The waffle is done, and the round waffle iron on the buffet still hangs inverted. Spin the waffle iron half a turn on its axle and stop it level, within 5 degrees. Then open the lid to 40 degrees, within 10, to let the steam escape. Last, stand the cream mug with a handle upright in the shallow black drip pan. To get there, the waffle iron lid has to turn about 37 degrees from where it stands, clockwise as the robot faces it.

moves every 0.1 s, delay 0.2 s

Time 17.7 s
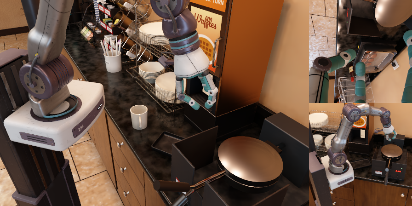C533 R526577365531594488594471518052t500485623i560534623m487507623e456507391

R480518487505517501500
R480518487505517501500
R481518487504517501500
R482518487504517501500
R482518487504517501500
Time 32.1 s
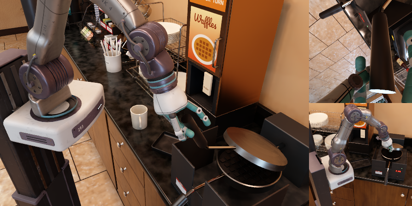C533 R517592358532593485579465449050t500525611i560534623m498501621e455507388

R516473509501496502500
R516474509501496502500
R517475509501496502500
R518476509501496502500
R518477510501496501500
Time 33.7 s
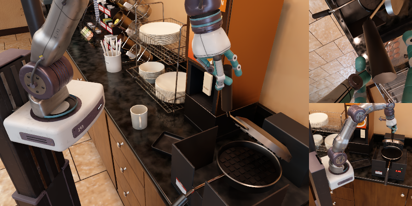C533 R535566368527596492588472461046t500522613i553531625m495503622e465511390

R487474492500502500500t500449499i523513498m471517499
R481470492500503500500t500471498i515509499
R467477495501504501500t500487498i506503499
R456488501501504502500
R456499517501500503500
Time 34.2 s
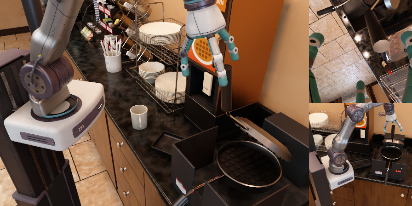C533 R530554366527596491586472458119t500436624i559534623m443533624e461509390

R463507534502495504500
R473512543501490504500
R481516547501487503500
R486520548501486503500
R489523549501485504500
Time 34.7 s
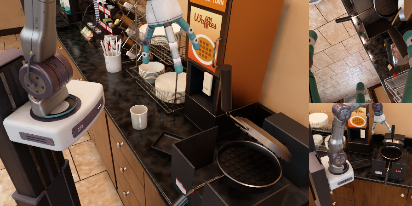C533 R510553379523597494589477461119t500431623i560534623m441534623e441502397

R492525549501484504500
R494527549501484503500
R496529549500484503500
R496531549500484503500
R495531548500484503500
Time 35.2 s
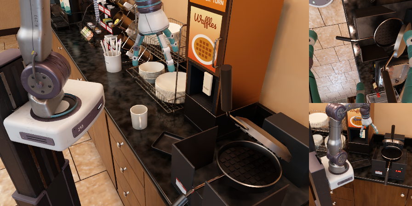C533 R504566404518598501598482488119t500431623i560534623m441534623e437501401

R494531548500484502500
R492532547500485502500
R490532546500485503500
R488532546499485502500
R486532545499486502500
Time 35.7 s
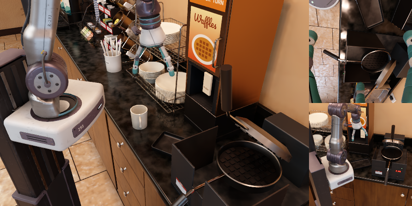C533 R502583429512599504598487516119t500431623i560534623m441534623e445503407

R484532544499486502500
R483532543499486502500
R482532542499487502500
R481532541499487501500
R481532541499488501500
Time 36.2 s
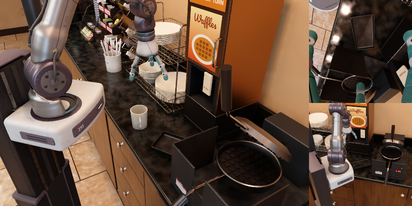C533 R495600453506600504591493542119t500431623i560534623m441534623e454509421

R480532540499488501500
R480534538499489501500
R481537536499490501500
R482541530499491501500
R484546523499493501500
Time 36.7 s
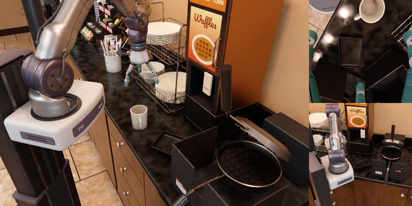C533 R485618475502600502579497561119t500431623i560534623m441534623e458520440

R487549513500495500500
R491548505500497500500
R494540499500498500500
R496530497
R498516497
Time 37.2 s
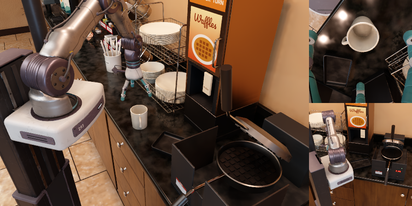C533 R478642485500600499572501569119t500431623i560534623m441534623e460538456

hold
R500500498
hold
hold
hold
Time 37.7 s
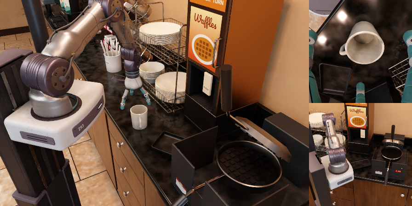C533 R477651485500600500571500570119t500431623i560534623m441534623e461544459

R501500499
R502500499
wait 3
R505511500500501500500t500504501i496498502m504498502
R510523501500502500500t500514504i483490505m517490505
R510530501500502500500t500504501i494497502m505497502
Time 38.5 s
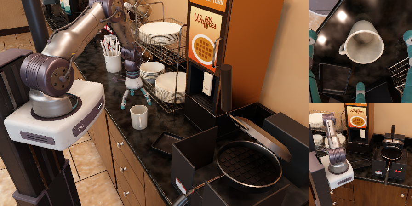C533 R477651485500600500571500570119t500431623i560534623m441534623e462544459

R508532501501502500500t500514502i481489503m519489503
R504530500t500495497i507504496m492504496
R501524499t500504500i495497500m505497500
R500514498t500491497i512507496m488507496
hold
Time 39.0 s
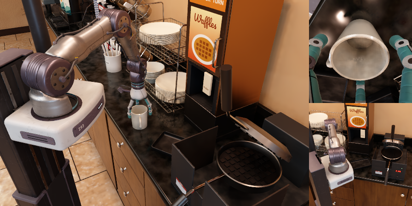C533 R482666486500600500574500568093t500443626i545526627m455526627e466558462

hold
hold
R500499499500500500500
Rt500510501i492496500m507496500
Rt500515500i490494500m510494500
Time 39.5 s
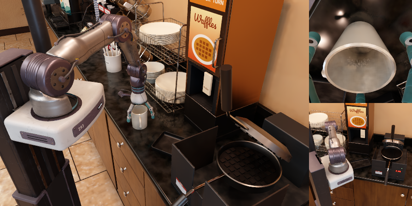C533 R482670486500600500574500568117t500435623i556532623m444532624e466562462

Rt500512500i490494500
Rt500506499i491495499m509495499
Rt500503500i491495500m509495500
Rt500503500i490494500m510494500
Rt500505500i490494500m510494500
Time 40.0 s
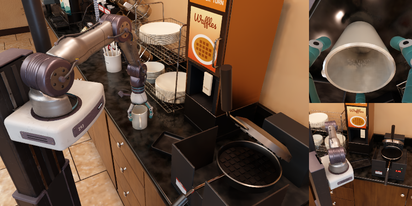C533 R482670486500600500574500568088t500449623i543525623m456525623e466562462

Rt500507500i490494500m510494500
Rt500508500i501501500m510494500
Rt500501500i499500500m501500500
Rt500502500i491495499m508496499
Rt500509499i481489496m516491496
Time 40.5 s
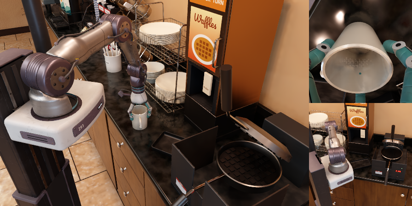C533 R482670486500600500574500568071t500455623i537521624m466519624e466562462

Rt500516498i476486493m522487493
hold
R500497498i478487494
R500490498
R501481497
R506474492
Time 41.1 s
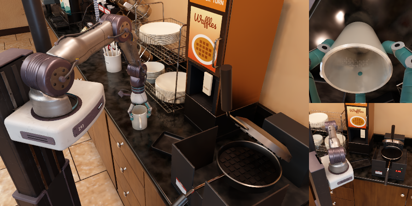C533 R482670486500600500574500568068t500455623i534520623m467519623e466561462

R514475484
R523485474
R531495467
R534499464
R533499464
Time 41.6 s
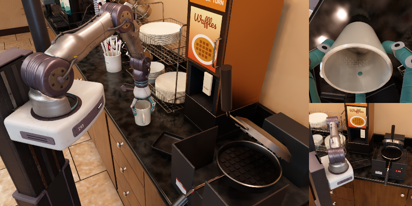C533 R488660479500600500574500568068t500455623i534520623m467519623e470551457

R533499465
R533500465500501500500
R532500465
R532500465
R531499467
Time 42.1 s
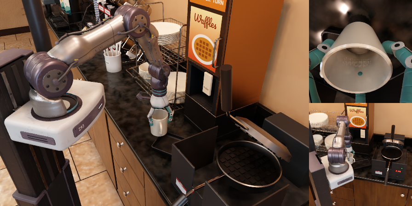C533 R506660460500600500574500567068t500455623i534520623m467519623e483551443

R527499471
R520499477500499500500
R513499484
R506499492
hold
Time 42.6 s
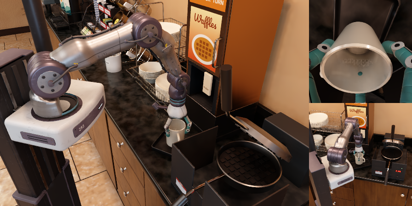C533 R522660444500600500574500568068t500455623i534520623m467519623e492554431

hold
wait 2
R498498499
Ri479487494
R498498500
hold
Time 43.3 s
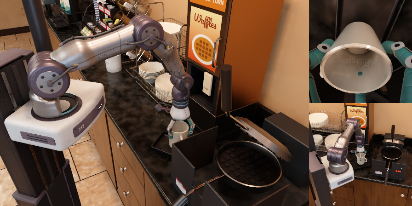C533 R523660442500600500574500568068t500455623i534520623m467519623e493555429

hold
Ri479487494
R499501499i479486494
R500509501i479486494
R500515502i479486494
R500515502i479486494
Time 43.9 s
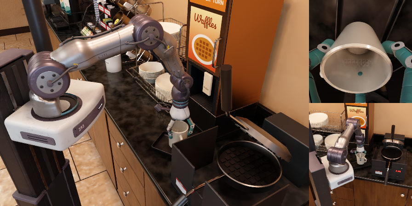C533 R523661442500600500574500568068t500455623i534520623m467519623e493555429

R499513501500499500500i479486494
R498509500i480486494
R499505499i480486494
R499502499i480486494
Ri480486494
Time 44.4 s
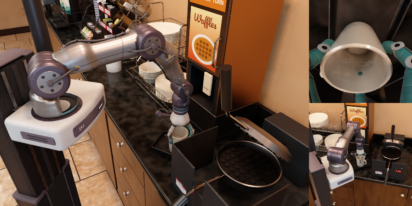C533 R524668443500600500573501568068t500455623i534520623m467519623e494563430

Ri480486494
Ri480486494
R498500499t500509499i487491497m513492497
Rt500502500i498498500m502499500
R499499499t500498500i501501500m499501500
R499498499t500496500i503502500m497502500
R499496499t500492500i508505500m491505500
R499491499t500484500i518511499m480512499
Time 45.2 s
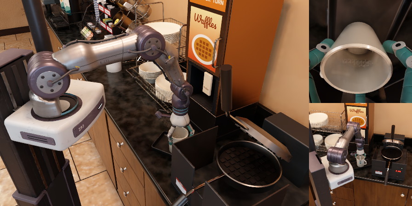C533 R524669443500600500573500568072t500453623i536521623m466520623e494563430

R498483499t500490500i514508500m484509500
R497473498m491505500
R494466497i502501500m498501500
R489462494
R484462491500501500500
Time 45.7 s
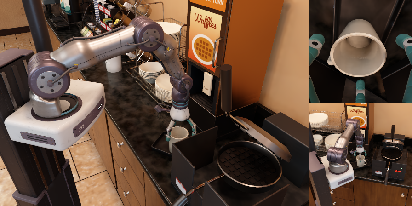C533 R523660443500600500573500568106t500440623i552530623m448530623e493557430

R480465488
R479471488
R483479491
R489486494
hold
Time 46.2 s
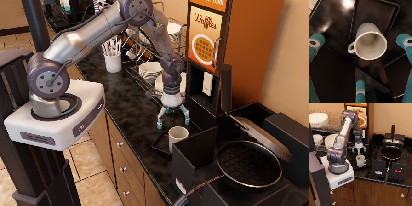C533 R514642438501600500574499568106t500440623i552530623m448530623e486537426

hold
R499500499
hold
hold
hold
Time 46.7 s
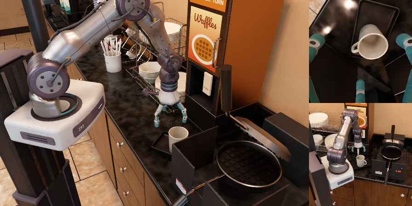C533 R512639437500600500574500568106t500440623i552530623m448530623e484533425

hold
hold
hold
hold
hold
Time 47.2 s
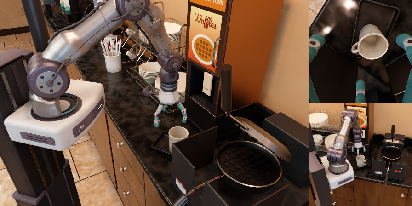C533 R512639437500600500574500568106t500440623i552530623m448530623e484533425

hold
hold
hold
hold
hold
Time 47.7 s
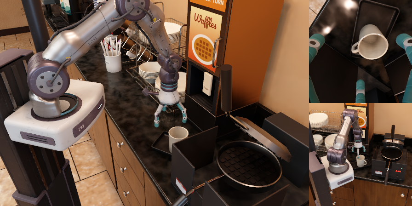C533 R512639437500600500574500568106t500440623i552530623m448530623e484533425

done
